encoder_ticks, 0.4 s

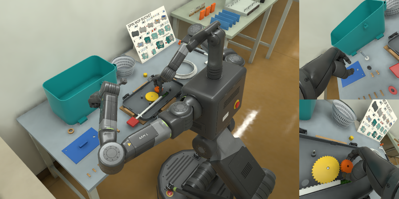R joints 102 26 -117 121 -130 90 -47, 444 -114 755, 0 0 -100, 86 -50 0, 44, tips 15 14 124, 24 73 125, 6 74 125, -10 42 56, -22 42 51. L joints 91 81 -70 127 69 -75 48, 447 330 924, 0 0 -100, -100 -1 0, 8, tips 15 -31 124, 15 -64 126, 7 -44 74, -10 -40 66, -21 -39 59. Torso joints 194. Base. Camera -299 823 1848, 46 -53 -71, -75 -66 0
3206,2345,712,3421,565,3077,1508,44,15,14,124,24,73,125,6,74,125,-10,42,56,-22,42,51,3081,2972,1247,3494,2837,1197,2597,8,15,-31,124,15,-64,126,7,-44,74,-10,-40,66,-21,-39,59,194,0,0,2048

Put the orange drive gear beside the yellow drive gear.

3205,2347,708,3421,560,3076,1507,29,16,33,121,23,63,123,6,64,122,-10,42,56,-22,42,51,3081,2972,1247,3494,2837,1197,2598,9,15,-30,125,15,-62,126,7,-44,74,-10,-41,66,-21,-40,59,194,0,0,2048
